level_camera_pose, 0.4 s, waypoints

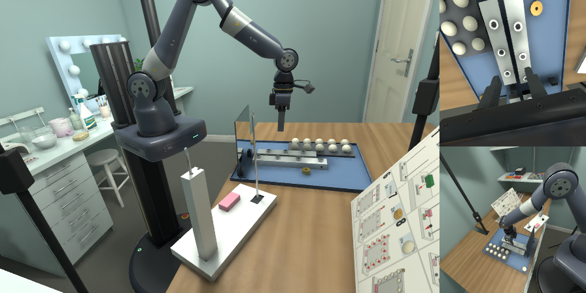R 186 308 774, -8 100 -3, -25 -5 -97, 44. Base. Camera 454, -5 43 90, 99 12 0
R546577443492600497475495403044 B500500500

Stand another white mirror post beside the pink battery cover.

R543601449460591514466500406044
